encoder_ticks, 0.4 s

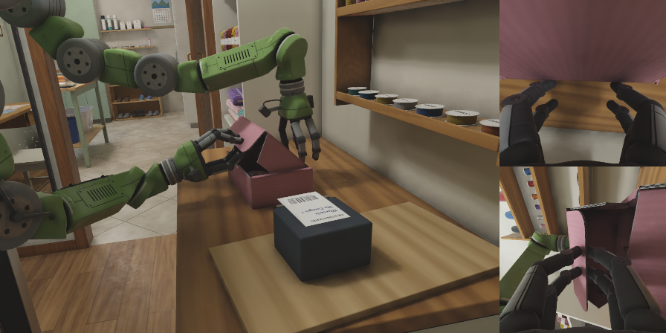R joints -49 -24 17 89 47 65 94, 482 -21 973, 96 -3 27, 27 0 -96, 0, tips 19 -8 145, 18 6 146, -18 6 146, -18 -9 145. L joints -20 38 26 40 136 121 66, 651 2 922, 11 0 -99, 3 100 0, 81, tips 18 49 147, 18 -48 146, -18 -48 147, -18 48 147. Torso joints 722. Base. Camera 257 -815 1193, 28 90 -32, 95 -32 -6
1489,1771,2245,3061,2578,2790,3122,0,19,-8,145,18,6,146,-18,6,146,-18,-9,145,1822,2479,2342,2508,3598,3426,2803,81,18,49,147,18,-48,146,-18,-48,147,-18,48,147,722,0,0,2048

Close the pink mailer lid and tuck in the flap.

1508,1801,2228,3025,2543,2791,3158,0,19,8,136,18,-22,128,-18,-22,128,-18,19,130,1822,2478,2343,2507,3599,3432,2800,83,20,48,147,18,-51,147,-18,-49,147,-18,49,147,721,0,0,2048
